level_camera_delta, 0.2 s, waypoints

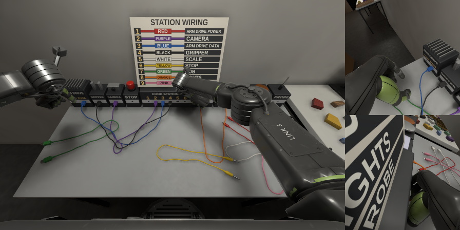R 150 553 519, 3 97 24, 99 0 -14, 0, tips 14 36 105, 18 57 108, 6 45 62, -10 43 56, -22 42 51. L -412 383 381, 4 93 36, 100 -1 -8, 16, tips 15 -25 124, 15 -69 125, 7 -44 74, -10 -40 65, -21 -39 59. Base. Head 0 51. Camera 1412, 0 78 62, 100 0 0

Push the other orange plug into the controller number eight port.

R501500501500495500500t506515492i504485490m500500500r500500500l501499501 L500501501500500500501t500500500i500500500m500500500r500500500l500499499
